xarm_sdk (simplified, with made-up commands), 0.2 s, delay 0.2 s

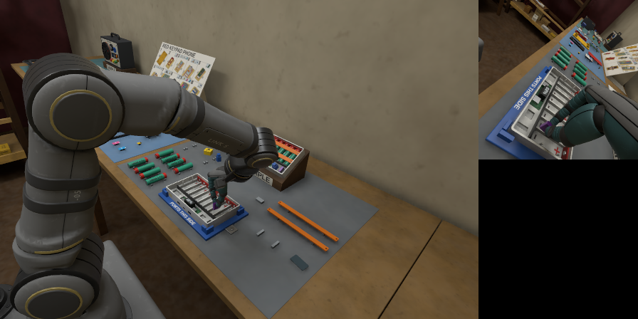R 391 48 66, -9 -2 -100, 13 99 -3, 0, tips 13 32 104, 14 47 105, 6 38 53. Base. Camera 52 -359 508, 60 61 -52, 73 -68 6
arm.set_servo_cartesian([391.4, 48.5, 66.4, -178.2, -4.8, 172.3])
arm.set_gripper_position(0)
arm.move_thumb(12.7, 32.4, 104.3)
arm.move_index(13.5, 46.6, 105.3)
arm.move_middle(5.5, 38.2, 52.5)
base.move(0.0, 0.0, 0.0)

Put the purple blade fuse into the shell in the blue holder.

arm.set_servo_cartesian([367.6, 48.4, 58.2, -179.5, -6.0, 178.9])
arm.move_thumb(13.4, 38.8, 101.8)
arm.move_index(14.3, 40.6, 102.7)
arm.move_middle(5.5, 38.2, 52.4)
base.move(-0.1, 0.0, 0.0)
